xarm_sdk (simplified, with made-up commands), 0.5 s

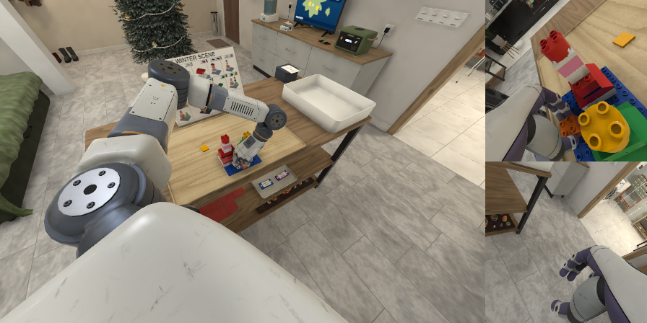R 468 -431 989, 0 0 -100, 99 17 0, 38, tips 15 20 125, 24 73 126, 6 74 125, -10 40 66, -21 39 60. L 430 305 837, 1 0 -100, 93 -36 1, 25, tips 14 -27 124, 22 -66 125, 6 -67 125, -10 -43 56, -22 -42 51. Base. Head 40 52. Camera 109 48 1361, 48 40 -78, 64 -77 0
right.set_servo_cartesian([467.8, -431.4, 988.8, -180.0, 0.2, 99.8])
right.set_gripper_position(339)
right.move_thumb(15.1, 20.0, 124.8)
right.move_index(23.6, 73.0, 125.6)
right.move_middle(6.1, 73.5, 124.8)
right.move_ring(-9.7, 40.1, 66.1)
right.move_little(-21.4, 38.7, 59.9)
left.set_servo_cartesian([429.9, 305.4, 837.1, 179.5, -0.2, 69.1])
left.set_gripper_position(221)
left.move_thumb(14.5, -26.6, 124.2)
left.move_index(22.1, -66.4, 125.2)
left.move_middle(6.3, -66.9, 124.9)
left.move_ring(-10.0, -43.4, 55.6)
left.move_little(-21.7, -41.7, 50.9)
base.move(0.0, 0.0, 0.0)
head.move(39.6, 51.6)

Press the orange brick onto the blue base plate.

right.set_servo_cartesian([467.4, -431.5, 989.0, -180.0, 0.2, 99.8])
right.set_gripper_position(341)
right.move_thumb(15.3, 20.0, 124.8)
right.move_little(-21.2, 38.6, 59.9)
left.set_servo_cartesian([429.3, 307.3, 836.1, 179.7, -0.1, 69.1])
left.set_gripper_position(92)
left.move_thumb(18.4, -66.8, 106.1)
left.move_index(20.2, -43.5, 116.5)
left.move_middle(5.4, -47.4, 116.5)
left.move_ring(-10.2, -43.7, 55.4)
left.move_little(-21.3, -41.7, 50.9)
base.move(0.1, 0.0, 0.0)
